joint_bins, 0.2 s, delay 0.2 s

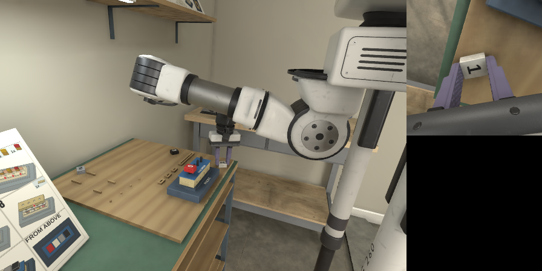R joints -11 102 106 123 88 71 -53, 509 -297 32, 0 1 -100, 84 55 0, 31. Torso joints 680. Base. Camera 276 495 450, 35 -87 -36, -92 -39 5

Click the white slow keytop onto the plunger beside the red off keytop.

123 134 119 131 118 133 135 0 128 128 128 128
